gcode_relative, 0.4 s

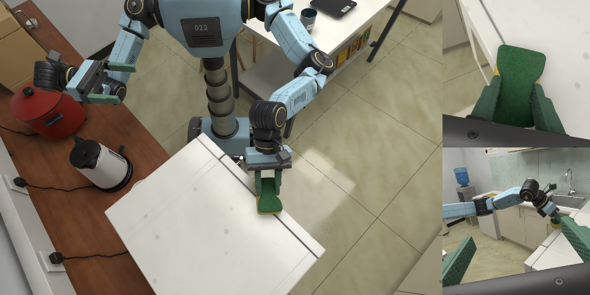R 463 -153 510, 8 99 -7, 99 -7 14, 110. L 685 226 320, 67 3 -74, 10 -99 6, 38. Camera 880 179 969, -44 -12 -89, -6 99 -11

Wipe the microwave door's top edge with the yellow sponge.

T1 G91 G1 X0.0 Y0.1 Z0.0
T2 G91 G1 X0.6 Y-3.6 Z-2.2 A2.5 B2.7 C-0.3 S35.9
